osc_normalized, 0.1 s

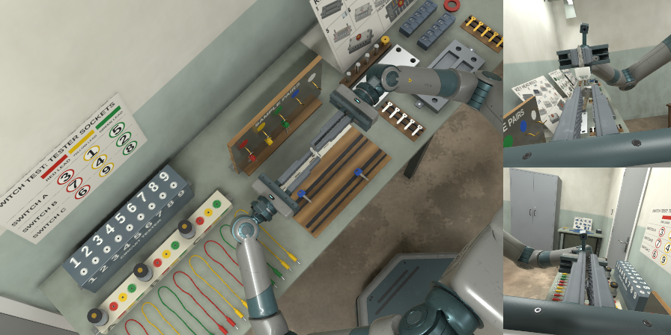R 568 51 354, 0 100 0, 100 0 0, 6. L 566 69 295, -1 -99 10, -100 1 0, 16. Base. Camera 185 508 1813, 30 -19 -94, -71 -70 -8

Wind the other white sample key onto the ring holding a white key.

[0.000, 0.000, 0.000, 0.000, 0.000, 0.000, 1.00, 0.001, 0.013, 0.008, 0.169, 0.001, -0.004, 0.75, 0.000, 0.000, 0.000]
